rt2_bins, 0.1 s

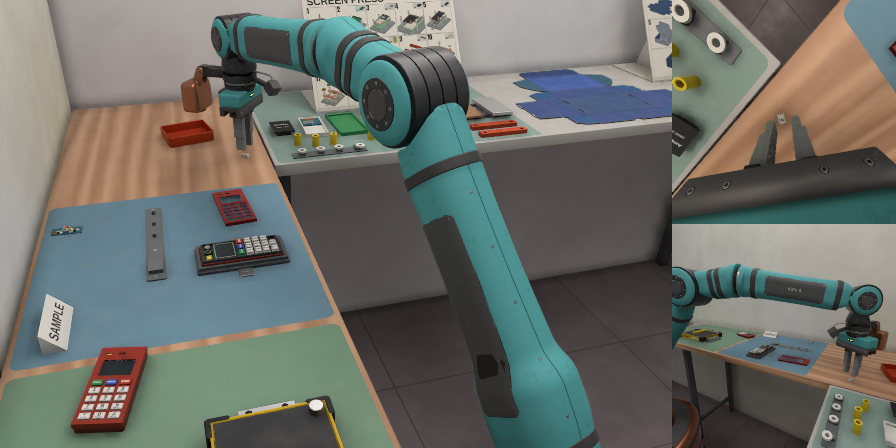R 693 -663 859, 0 1 -100, 14 99 1, 21. Camera 268 543 1372, 16 -86 -49, -98 -18 0

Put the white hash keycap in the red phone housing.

0 128 128 128 128 128 129 205
